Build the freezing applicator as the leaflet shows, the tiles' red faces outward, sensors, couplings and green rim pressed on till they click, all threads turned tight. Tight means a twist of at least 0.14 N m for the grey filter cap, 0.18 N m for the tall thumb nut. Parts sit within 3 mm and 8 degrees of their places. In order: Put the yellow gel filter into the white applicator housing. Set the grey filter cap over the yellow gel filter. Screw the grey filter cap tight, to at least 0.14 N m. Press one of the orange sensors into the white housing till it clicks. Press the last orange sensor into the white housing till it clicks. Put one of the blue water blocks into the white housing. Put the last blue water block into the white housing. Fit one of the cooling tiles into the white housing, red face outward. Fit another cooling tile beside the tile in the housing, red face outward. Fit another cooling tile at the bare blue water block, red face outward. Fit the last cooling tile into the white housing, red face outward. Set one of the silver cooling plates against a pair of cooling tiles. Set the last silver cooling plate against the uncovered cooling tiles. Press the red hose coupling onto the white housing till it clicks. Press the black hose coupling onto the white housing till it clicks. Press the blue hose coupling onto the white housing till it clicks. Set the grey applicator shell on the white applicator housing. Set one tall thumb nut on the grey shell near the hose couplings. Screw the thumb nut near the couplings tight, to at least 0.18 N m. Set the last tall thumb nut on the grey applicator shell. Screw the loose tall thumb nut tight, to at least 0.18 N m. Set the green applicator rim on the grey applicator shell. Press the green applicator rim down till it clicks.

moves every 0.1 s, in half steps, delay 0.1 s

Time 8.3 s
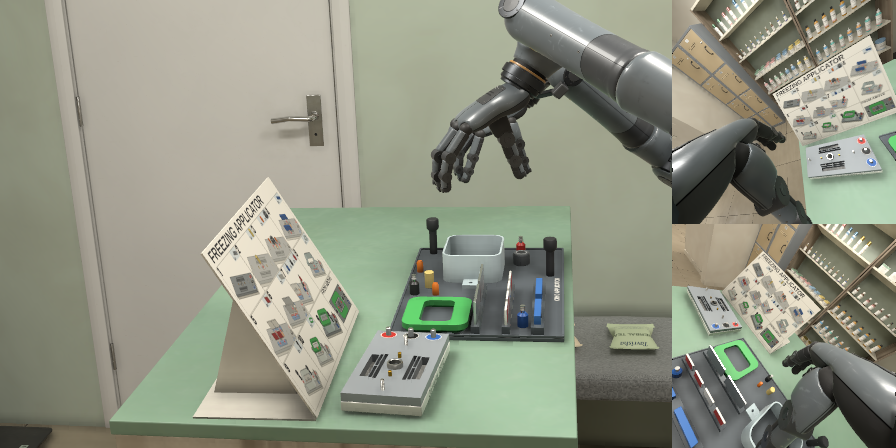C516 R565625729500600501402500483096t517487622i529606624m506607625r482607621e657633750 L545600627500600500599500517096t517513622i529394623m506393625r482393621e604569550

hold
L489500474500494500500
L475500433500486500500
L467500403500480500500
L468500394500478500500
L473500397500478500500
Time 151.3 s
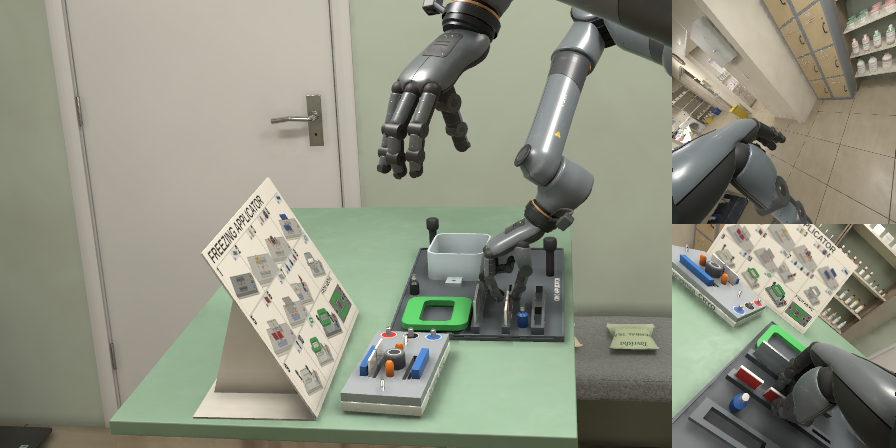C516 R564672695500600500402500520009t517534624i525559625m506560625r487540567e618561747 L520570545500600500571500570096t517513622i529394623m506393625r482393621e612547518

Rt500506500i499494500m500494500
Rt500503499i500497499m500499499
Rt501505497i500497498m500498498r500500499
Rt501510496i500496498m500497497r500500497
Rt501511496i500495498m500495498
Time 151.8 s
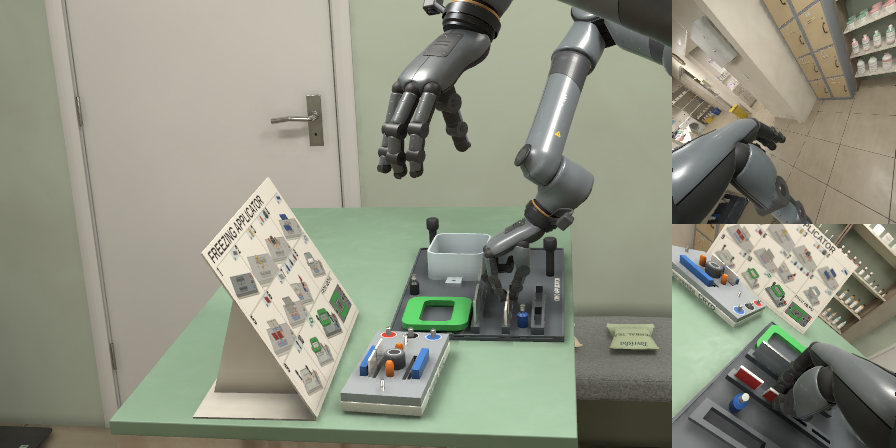C516 R564672695500600500402500520001t517538624i524555625m506556625r487540567e618561747 L520570545500600500571500570096t517513622i529394623m506393625r482393621e612547518

Rr500500497
Rr500500497
Rr500500497
Rr500500497
hold
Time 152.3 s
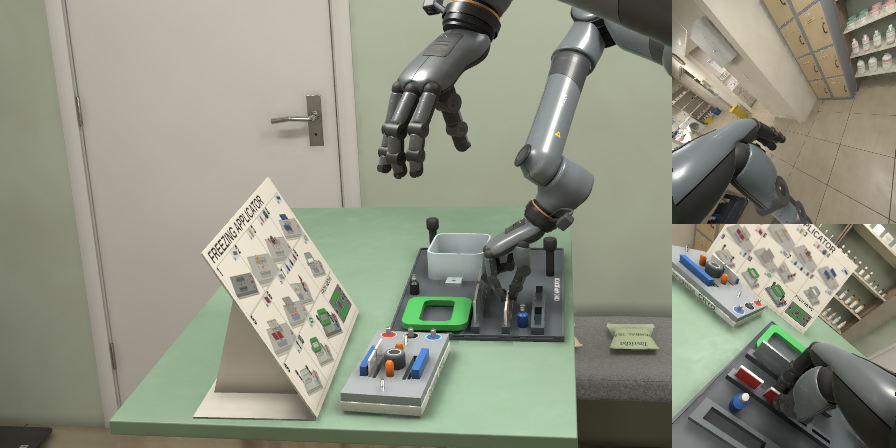C516 R564672695500600500402500520000t517539623i524555625m506555625r487540561e618561747 L520570545500600500571500570096t517513622i529394623m506393625r482393621e612547518

Rr500501497
R500494500
R500484500
R502478499r500501499
R502476499
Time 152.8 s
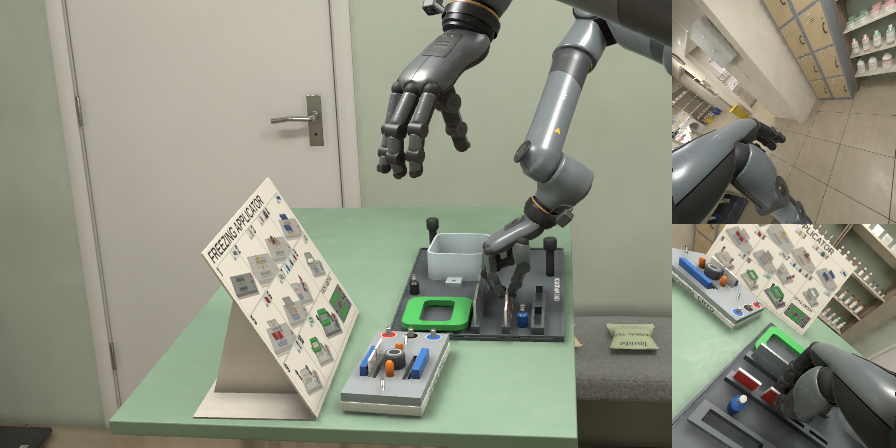C516 R564669695500600500402500520000t517539623i524555625m506555625r487541558e619560747 L520570545500600500571500570096t517513622i529394623m506393625r482393621e612547518

R499462498
R496438495
R489420485
R476410469e516468496
R464416450e479468480
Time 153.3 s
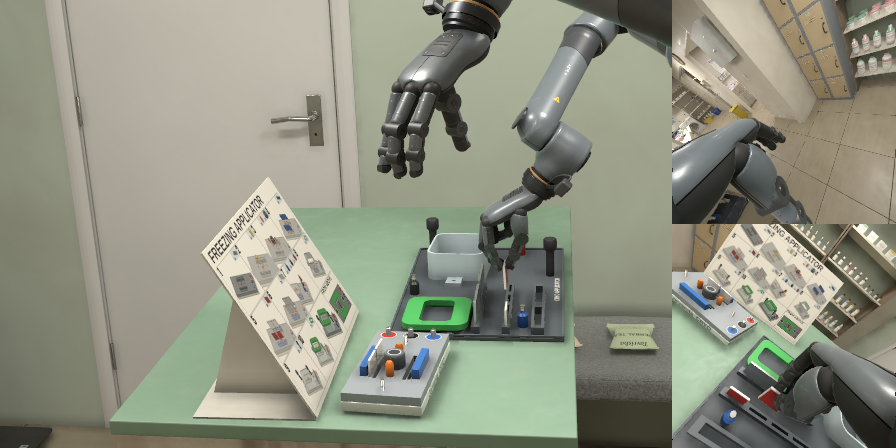C516 R563654693499600500402500520000t517539623i524555625m506555625r487542557e626555749 L520570545500600500571500570096t517513622i529394623m506393625r482393621e612547518

R450432430500502500500
R439456419
R431478411501502502500
R432490409
R435496405
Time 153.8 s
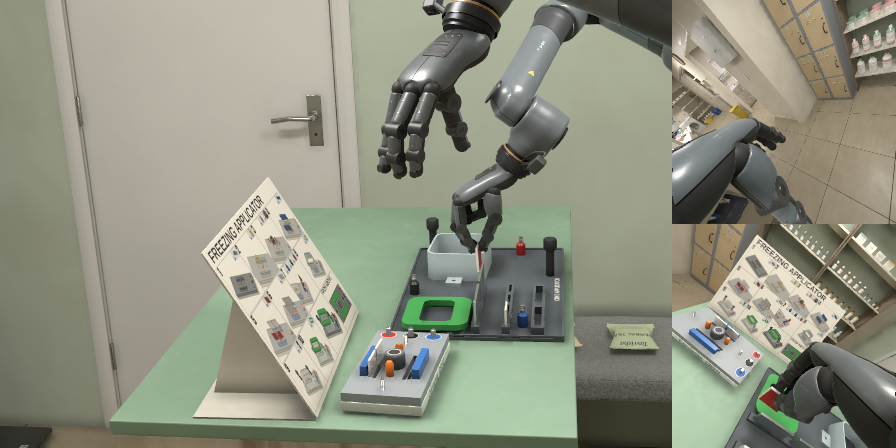C516 R548641672499600500402499522000t517539623i524555625m506555625r487542557e610549738 L520570545500600500571500570096t517513622i529394623m506393625r482393621e612547518

R436498407499502503500e420502416
R434500408
R432502409
R435508410501502502500
R437520414
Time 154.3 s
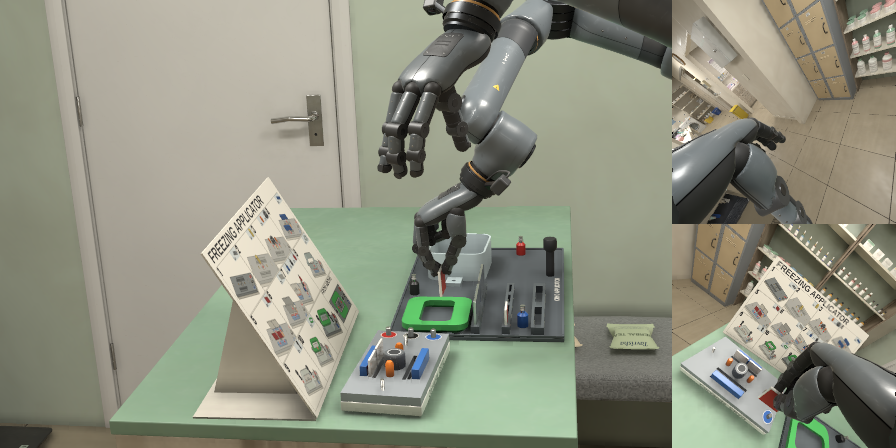C516 R530641647498600501403498523000t517539623i524555625m506555625r487542557e589551716 L520570545500600500571500570096t517513622i529394623m506393625r482393621e612547518

R441536418500502504500
R449550434
R467562455
R480562478
R491552493
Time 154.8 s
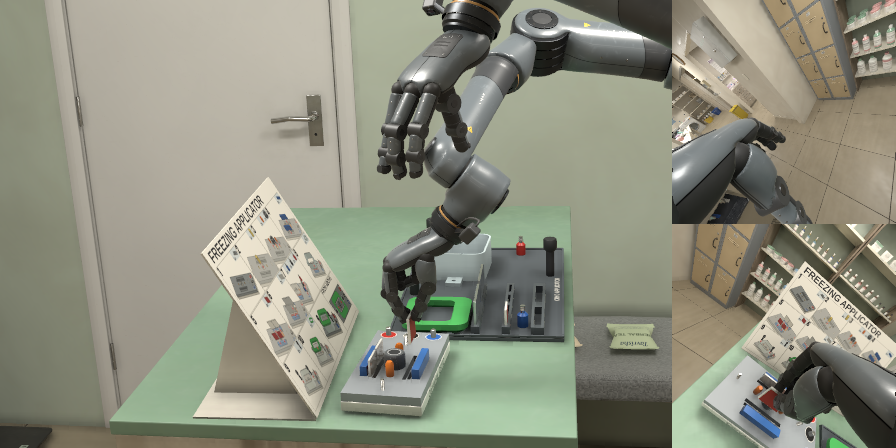C516 R517653629497600501403497525000t517539623i524555625m506555625r487542557e579563694 L520570545500600500571500570096t517513622i529394623m506393625r482393621e612547518

R496534502
R502516504
R501506502
hold
hold
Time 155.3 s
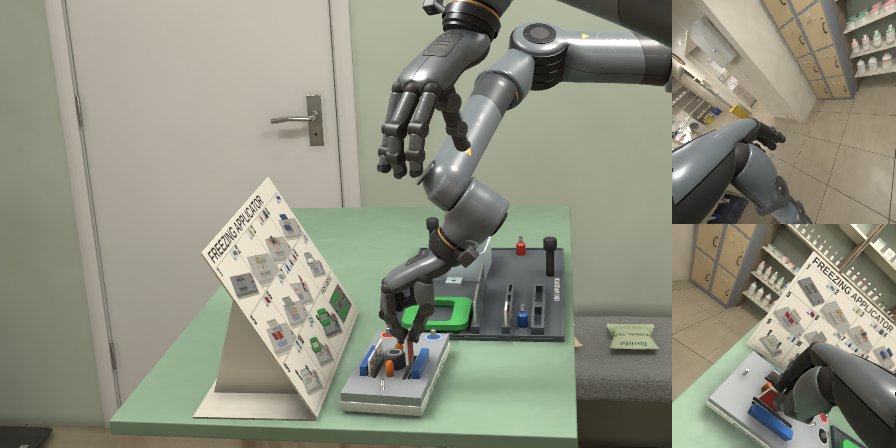C516 R516660629497600501403497525000t517539623i524555625m506555625r487542557e578568691 L520570545500600500571500570096t517513622i529394623m506393625r482393621e612547518

hold
R500504500504500500500
R501508497509500501500
R500510496511500500500
R500508494512500497500
R500512496511500495500
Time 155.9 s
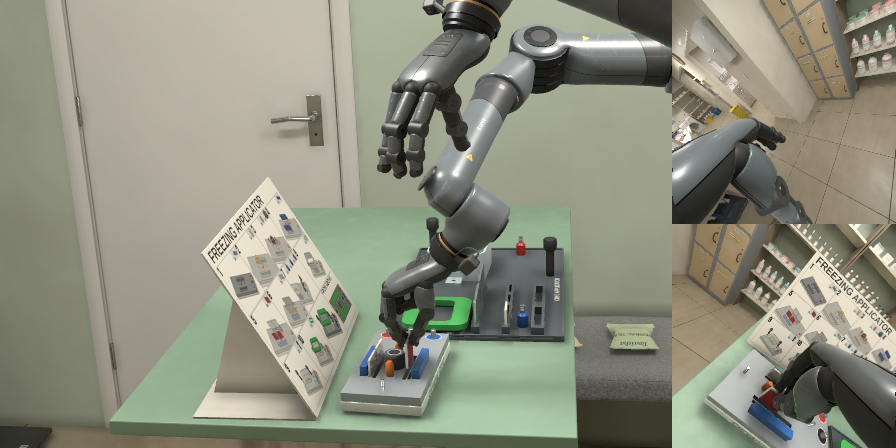C516 R516661629496600506403495524000t517539623i524555625m506555625r487542557e577569688 L520570545500600500571500570096t517513622i529394623m506393625r482393621e612547518

R503516497510500498500
R502516499
R500512500
R497506499
R498502496t502509497i500494498r500501499
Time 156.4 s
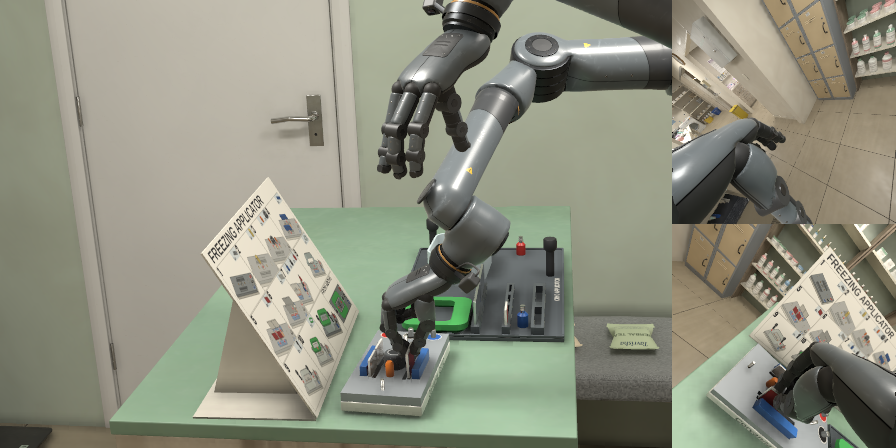C516 R516665628498599513403495524000t517539623i524555625m506555625r487542557e577572683 L520570545500600500571500570096t517513622i529394623m506393625r482393621e612547518

R500502500492500501500
R502504506484500504500
R503504507484500504500
R503504507486500503500
R502502506
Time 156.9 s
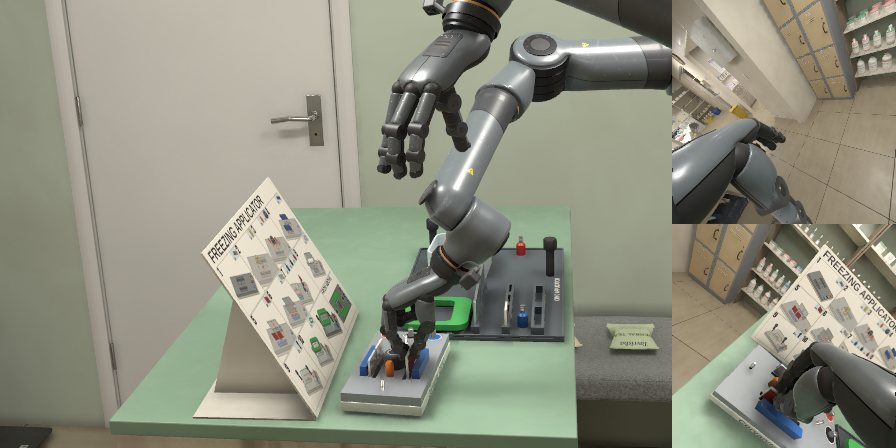C516 R516666628496600505403495524000t517539623i524555625m506555624r486543556e577572687 L520570545500600500571500570096t517513622i529394623m506393625r482393621e612547518

hold
hold
R500500500
hold
R500504500
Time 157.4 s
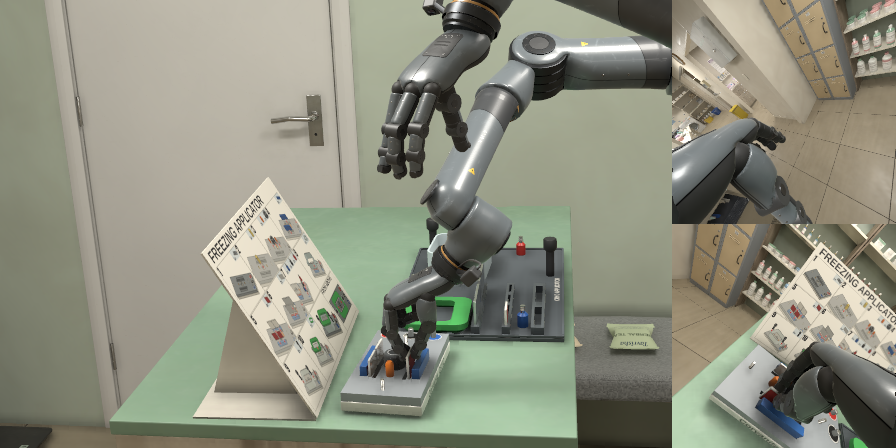C516 R517666629495600501403495525000t517539623i524555625m506555624r486543556e577572689 L520570545500600500571500570096t517513622i529394623m506393625r482393621e612547518

R500508500
hold
hold
hold
hold
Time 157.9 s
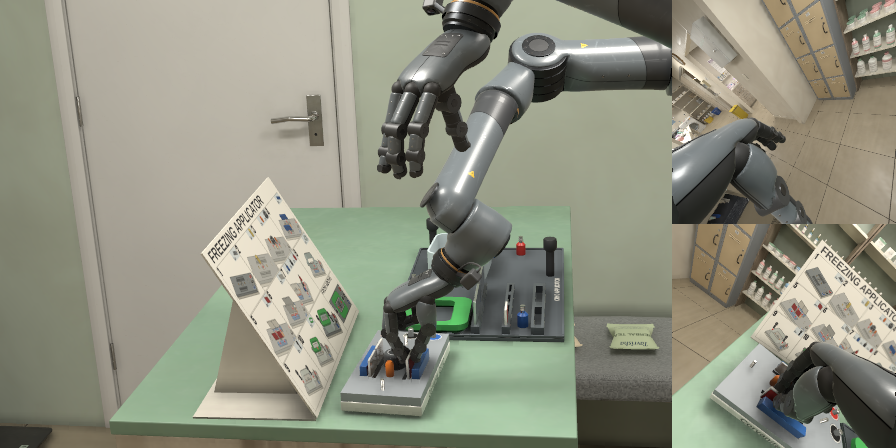C516 R517668629495600501403495525000t517539623i524555625m506555624r486543556e577572689 L520570545500600500571500570096t517513622i529394623m506393625r482393621e612547518

Rt501505499i500497499m500498499
Rt499500500i500499500m500499500
Rt500499500i500501500m500501500
Rt500499500i500502500m500502500
Rt500498500i500503500m500503500
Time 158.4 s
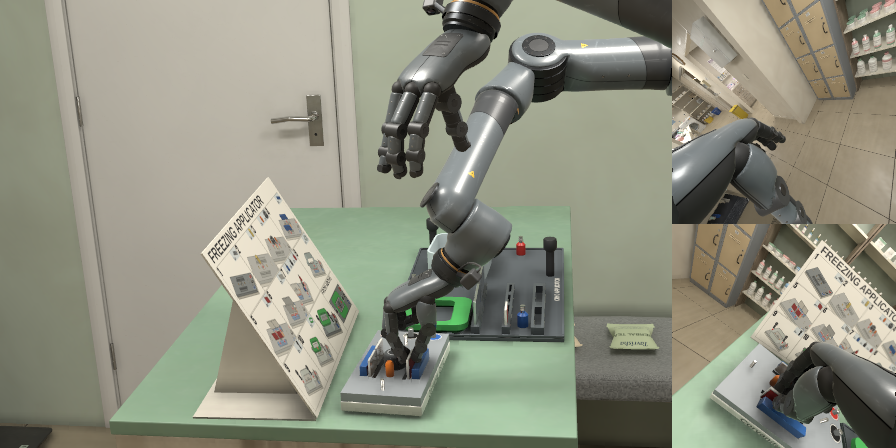C516 R517668629495600501403495525002t517537624i524556625m506555625r486543556e577572689 L520570545500600500571500570096t517513622i529394623m506393625r482393621e612547518

Rt500498500i500503500m500503500
Rt500494500i501507500m500507500r500498504
Rr500497506
Ri500504500m500505500r500498507
R501500502m500504501r500499506
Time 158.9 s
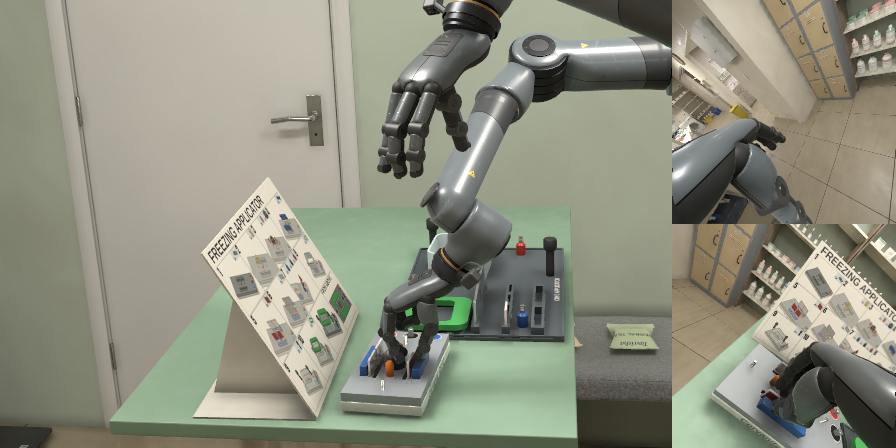C516 R517667629495600501403495525013t517532624i525563625m506561624r487541560e577572689 L520570545500600500571500570096t517513622i529394623m506393625r482393621e612547518

Rr500500504
Rm500503501
Rm500503501r500500501
Rr500500501
Rm500503501
hold
R498492501m500504501
R498478501
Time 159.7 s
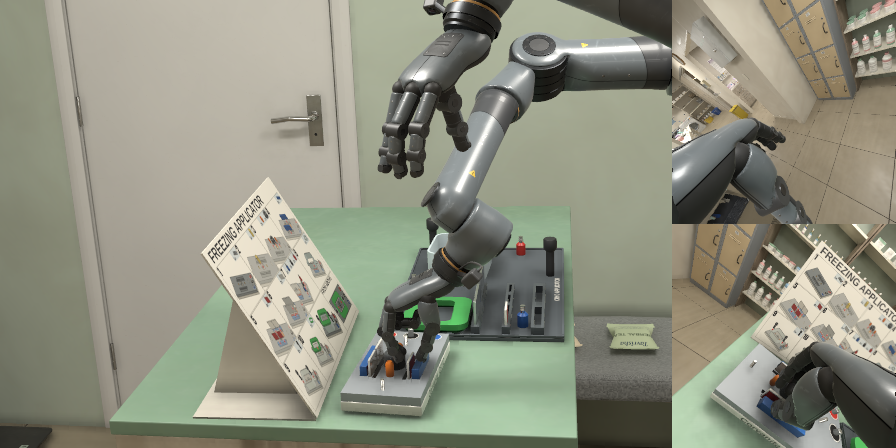C516 R517667629495600501403495525016t517531624i525564625m506563624r487540567e577572689 L521570545500600500571500570096t517513622i529394623m506393625r482393621e612547518

R508468510m500501501
R526468526m500498500
R544474549
R559484571499498498500m500498499
R568492582498498496500
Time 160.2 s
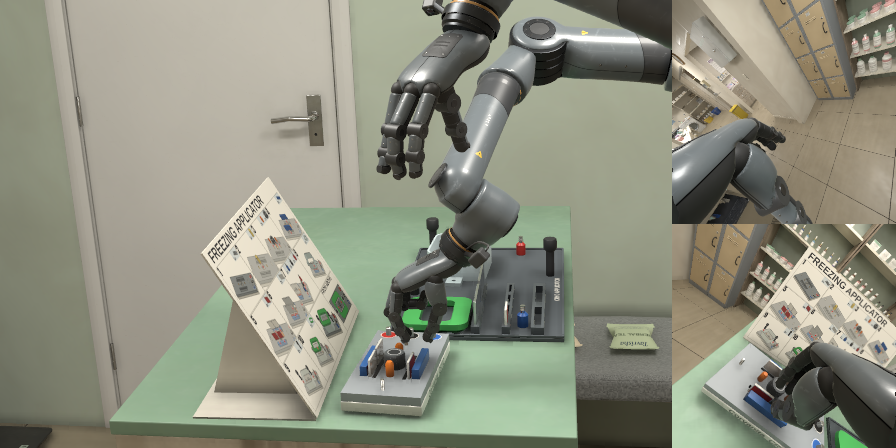C516 R521661635495600501403495525017t517530624i525564625m506565625r487540567e579565696 L520570545500600500571500570096t517513622i529394623m506393625r482393621e612547518

R572498587498498496500
R572500587501498497500
R573500584501498497500
R573500583500498496500
R573504584500498496500e555478570
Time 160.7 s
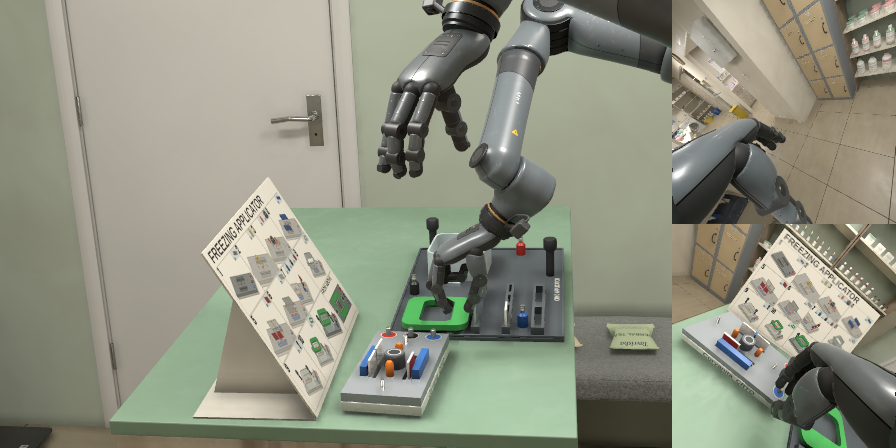C516 R540659657497600500403497523017t517530624i525564625m506564624r487540567e589557718 L520570545500600500571500570096t517513622i529394623m506393625r482393621e612547518

R572508585e560482566
R568516582501498497500
R558526567
R541536548501498497500
R524542527
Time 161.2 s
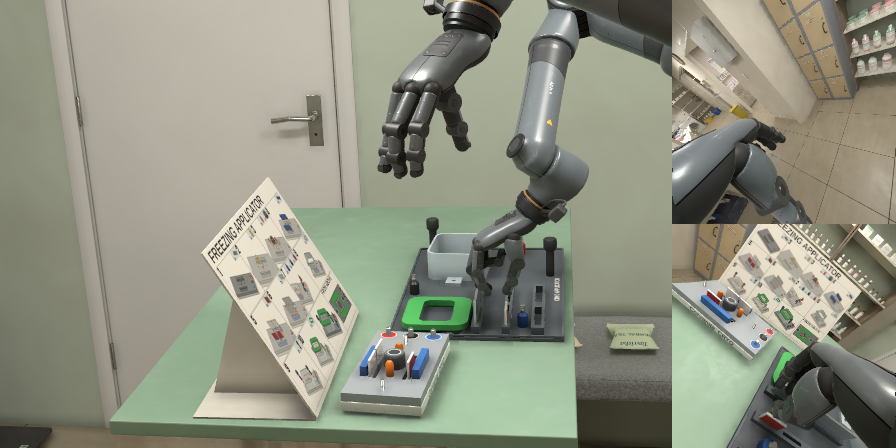C516 R559663679499600500402499521017t517530624i525564625m506564624r487540567e604554735 L521570545500600500571500570096t517513622i529394623m506393625r482393621e612547518

R508542510
R501532502
R500516500
R500504500
hold
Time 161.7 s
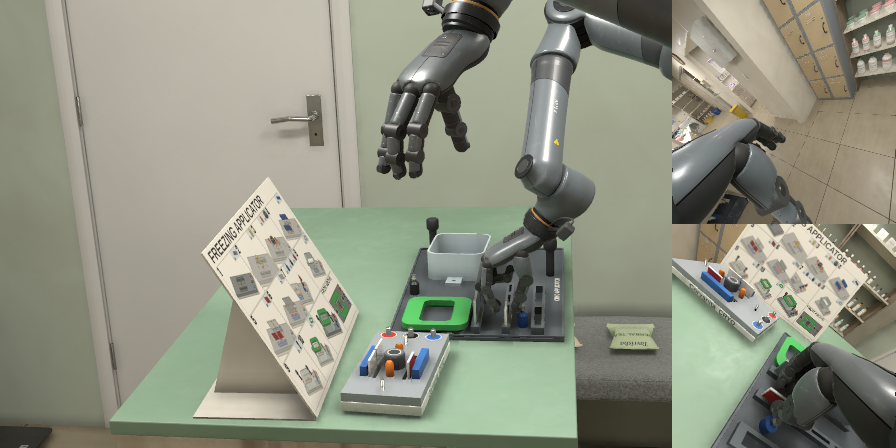C516 R562672682500600500402500520017t517530624i525564625m506564624r487540567e603559736 L520570545500600500571500570096t517513622i529394623m506393625r482393621e612547518

hold
hold
hold
Rt500505500i499494500m500495500
hold
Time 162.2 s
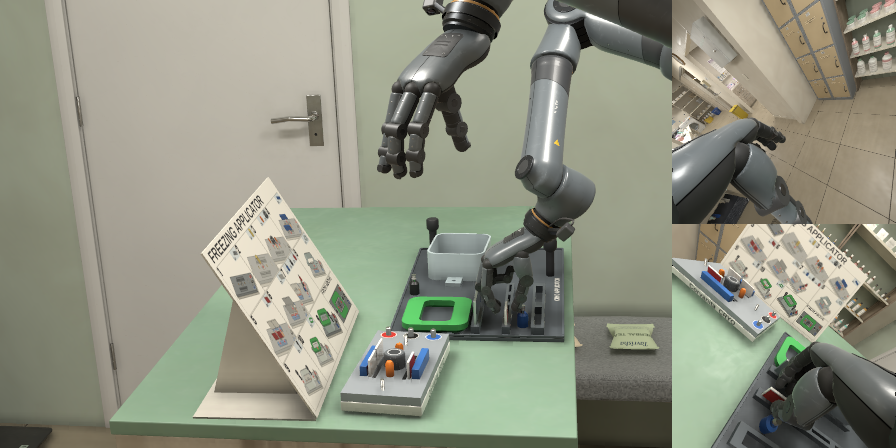C516 R562672682500600500402500520017t517531624i525564625m506564624r487540567e603559736 L520570545500600500571500570096t517513622i529394623m506393625r482393621e612547518

Rt500505500i499493500m500495500
Rt500505500i499493500m500495500
Rt500505500i499493499m500495500
Rt500505500m500495500
Rt500502499m500499500
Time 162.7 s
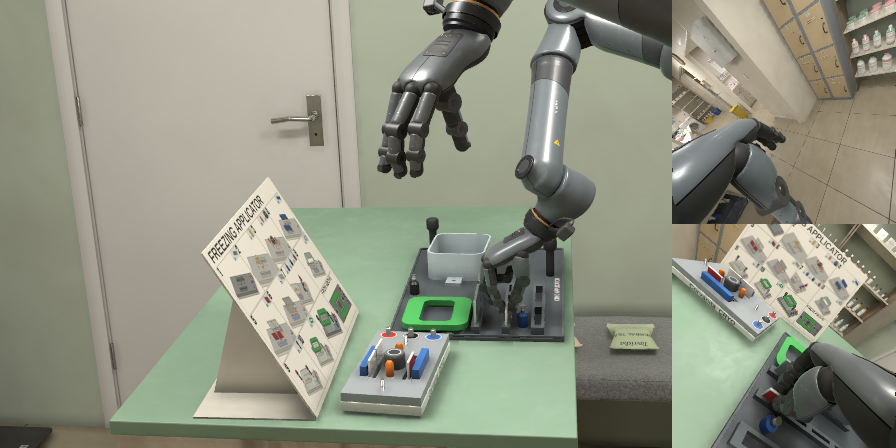C516 R562672682500600500402499520001t516537624i524554625m506555625r487540567e603559736 L520570545500600500571500570096t517513622i529394623m506393625r482393621e612547518

Rt501506498i500495499m500499499r500500499
Rt501510496i499494498m500497498r500500497
Rt502512496i499492497m500496497
Rm500496498r500500497
Rr500500497
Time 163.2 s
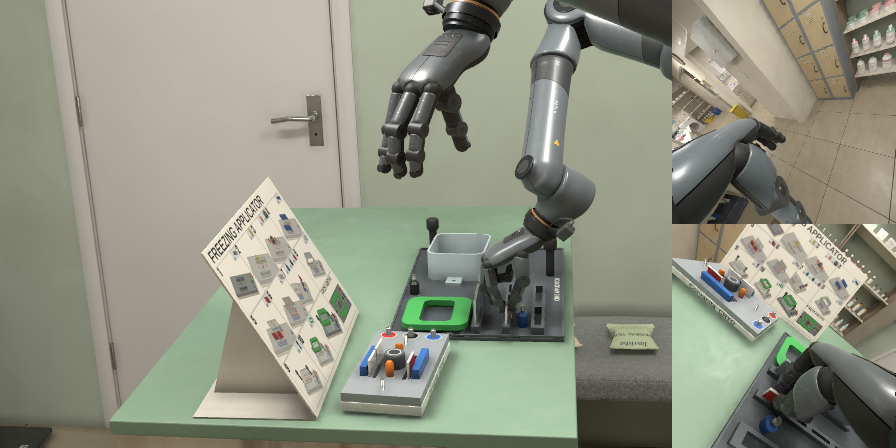C516 R562672682500600500402499520000t517538624i524554625m506555624r487540564e603559736 L520570545500600500571500570096t517513622i529394623m506393625r482393621e612547518

Rr500500497
R502500499r500500497
hold
Rr500501497
hold
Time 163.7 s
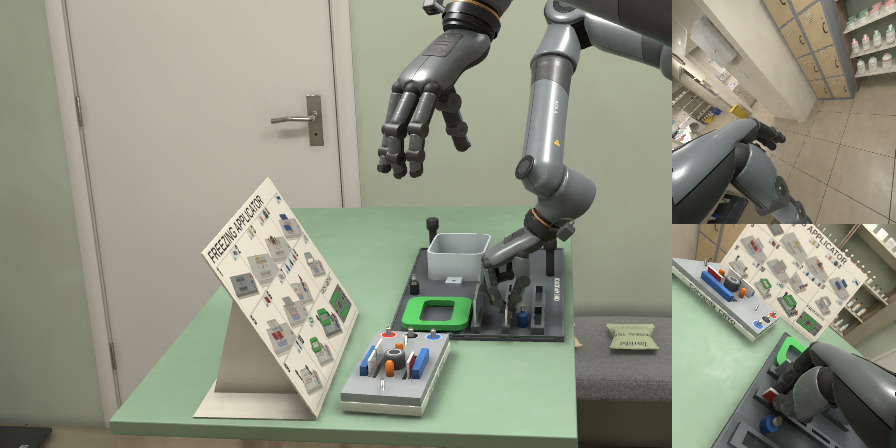C516 R562672682500600500402499520000t517538624i524554625m506555624r487540560e603559736 L520570545500600500571500570096t517513622i529394623m506393625r482393621e612547518

hold
R502490499r500501499
R502480499
R501474502
R500470500
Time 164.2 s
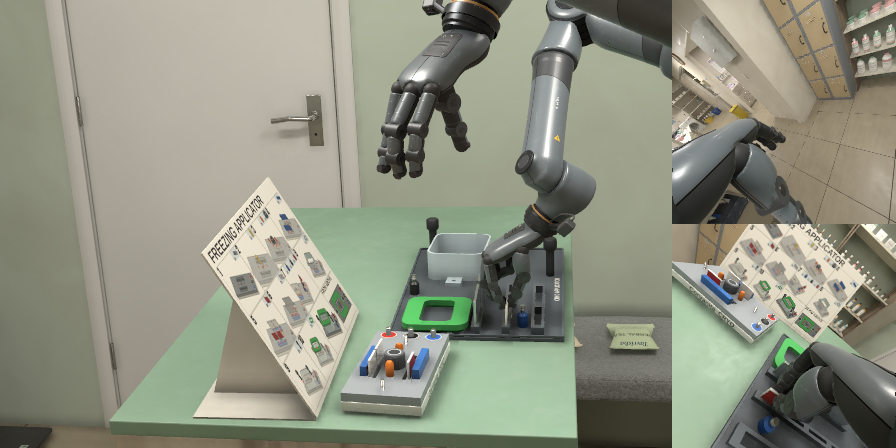C516 R562669682500600500402499520000t517538624i524554625m506555624r487542557e604558737 L520570545500600500571500570096t517513622i529394623m506393625r482393621e612547518

R492456490
R478442479
R457446457500502500500e480470472
R437456437
R427472426500502500500
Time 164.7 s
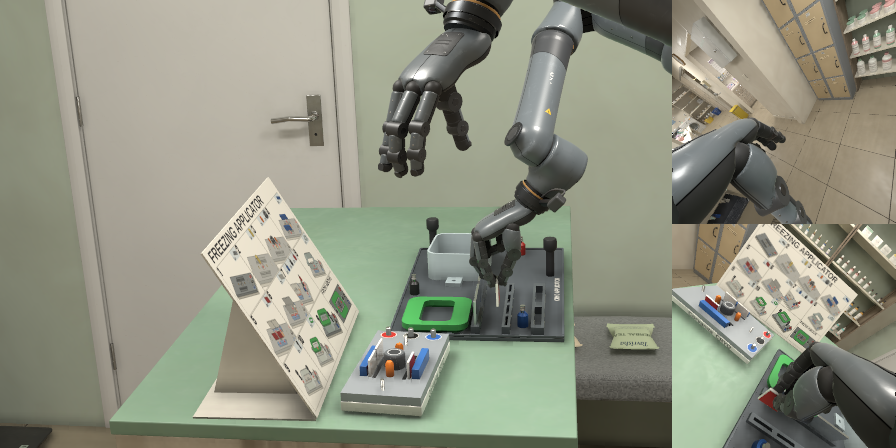C516 R556657676499600500402499521000t517538624i524554625m506555624r487542557e605552735 L521570546500600500571500570096t517513622i529394623m506393625r482393621e612547518

R423486423501502502500
R423494423
R425498423499502503500
R426500424499502503500
R427502426
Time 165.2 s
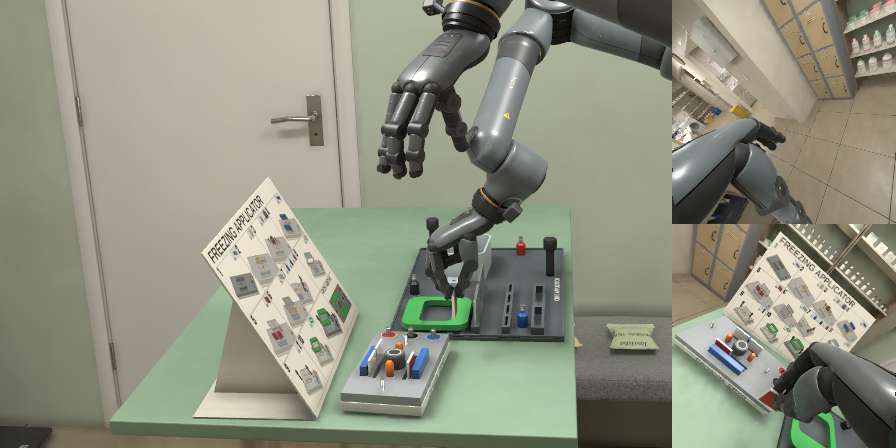C516 R535654655499600501403498523000t517538624i524554625m506555624r487542557e589554717 L520570545500600500571500570096t517513622i529394623m506393625r482393621e612547518

R437506435501502502500
R446508447
R461514464
R476516479499500503500
R490512491
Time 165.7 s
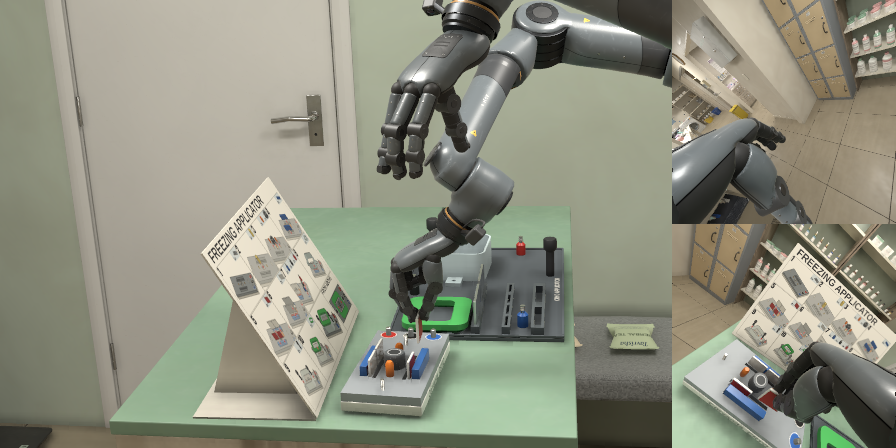C516 R521656640498600502403498524000t517538624i524554625m506555624r487542557e581561701 L520570545500600500571500570096t517513622i529394623m506393625r482393621e612547518

R497506499
R501502502
hold
hold
hold
R499502503498504501500
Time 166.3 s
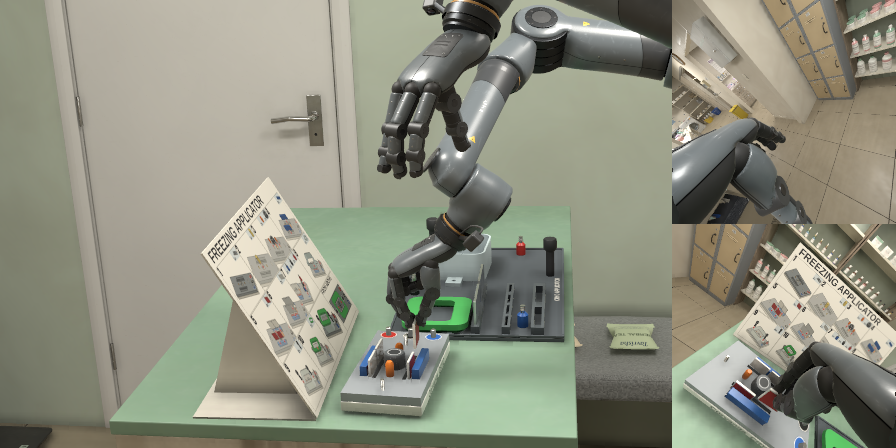C516 R520658640497600501403497524000t517538624i524554625m506555624r487542557e580562700 L520570545500600500571500570096t517513622i529394623m506393625r482393621e612547518

R499502503498508501500
R499506503497508499500
R499508503496508500500
R500510504493504503500
R502510504491502504500
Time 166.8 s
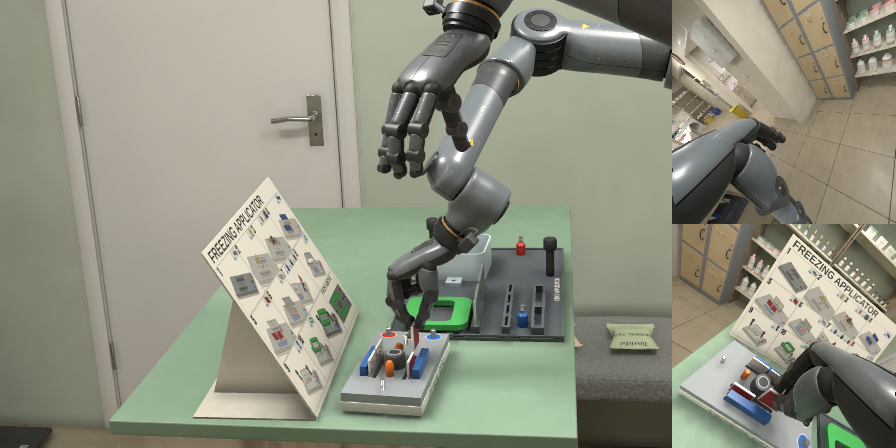C516 R519659640497600498405498530000t517538624i524554625m506555624r487542557e580564700 L520570545500600500571500570096t517513622i529394623m506393625r482393621e612547518

R502512506490500502500
R502514504490500502500
R503516501490500502500
R504518498493500503500
R502516499
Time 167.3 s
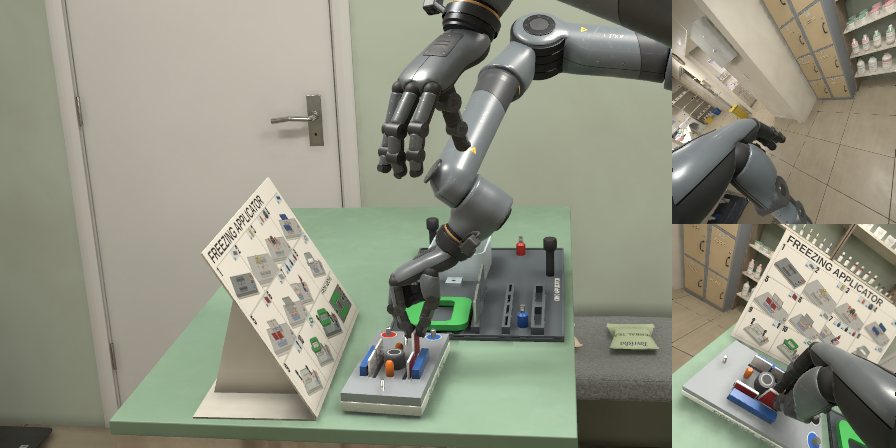C516 R520663641495599489405498530000t517538624i524554625m506555624r487542557e580566703 L520570545500600500571500570096t517513622i529394623m506393625r482393621e612547518

R501512502498500501500
R500506504
R500504506502500499500
R501502502507500497500
R500502494514500497500
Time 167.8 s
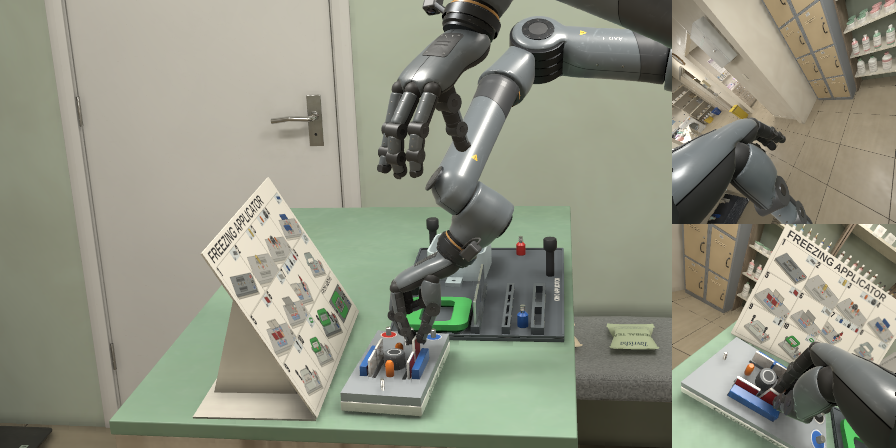C516 R520666641495599489405498530000t517538624i524554625m506555624r487542557e580567703 L520570545500600500571500570096t517513622i529394623m506393625r482393621e612547518

R498504490516500496500
R499504492514500497500
R500502496508500499500
hold
hold
